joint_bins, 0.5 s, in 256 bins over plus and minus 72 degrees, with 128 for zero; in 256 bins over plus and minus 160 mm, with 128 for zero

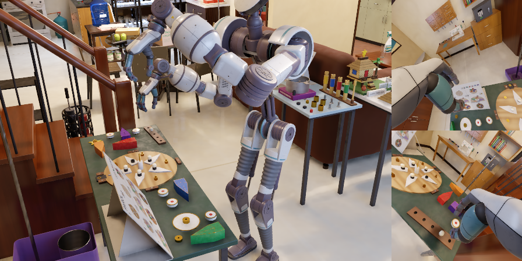R joints -12 22 51 132 52 -90 -15, 330 -550 966, 1 1 -100, 100 -3 1, 38, tips 21 29 153, 30 87 154, 6 87 154. L joints 100 26 -58 103 58 -108 62, 693 6 1372, 0 0 -100, -100 0 0, 50, tips 22 -23 153, 30 -93 155, 6 -93 154. Torso joints 548. Camera 1435 1262 1819, -56 -70 -43, -77 64 -3

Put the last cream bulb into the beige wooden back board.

127 128 130 128 129 129 126 82 128 128 128 128 128 128 128 128 128 128 128 128 128 128 128 128 109 128 128 128 128 128 128 128 128 128 127
